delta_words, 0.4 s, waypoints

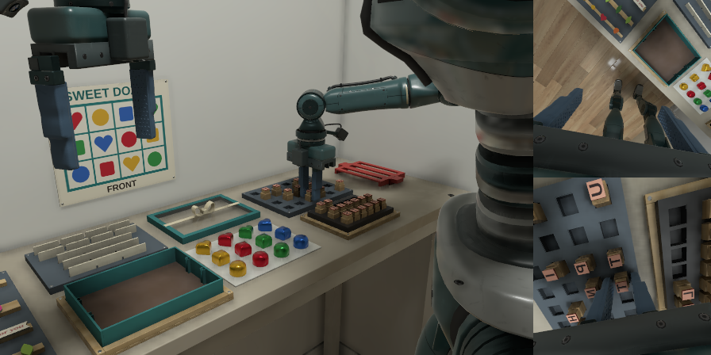R 98 369 984, 0 100 0, 66 0 -75, 27. L -156 103 431, 0 100 0, 34 0 94, 110. Base. Camera 398, 0 32 95, 100 1 0

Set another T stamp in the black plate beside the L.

R right 0 close 27 B500500500
